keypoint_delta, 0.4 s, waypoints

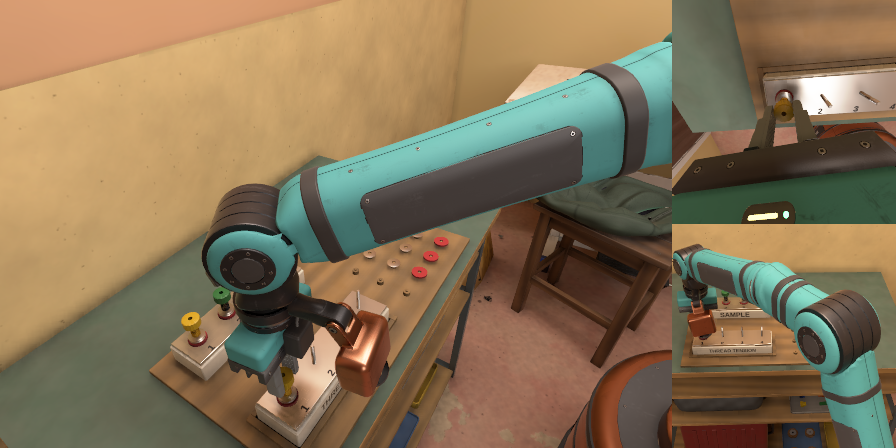R -88 457 299, 0 100 0, 42 0 91, 25. Camera 1279, -3 59 81, 100 4 0

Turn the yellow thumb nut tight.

R500500500499499538501499462
